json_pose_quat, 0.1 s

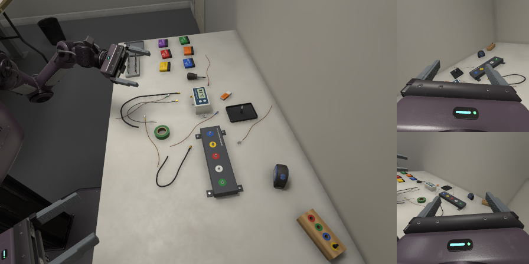R 445 -229 304, 81 59 -7, 58 -76 30, 110. L 500 272 268, 93 -36 -7, -36 -84 -40, 110. Base. Camera 663 -369 709, 2 62 -78, 100 -7 -3
{"right": {"position": [0.445, -0.229, 0.304], "rotation": [0.110, -0.653, -0.330, -0.673], "gripper": 0.110}, "left": {"position": [0.500, 0.272, 0.268], "rotation": [0.013, -0.677, 0.278, -0.682], "gripper": 0.110}, "base": [0.000, 0.000, 0.000]}

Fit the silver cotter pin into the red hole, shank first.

{"right": {"position": [0.445, -0.228, 0.304]}, "left": {"position": [0.501, 0.273, 0.268]}}
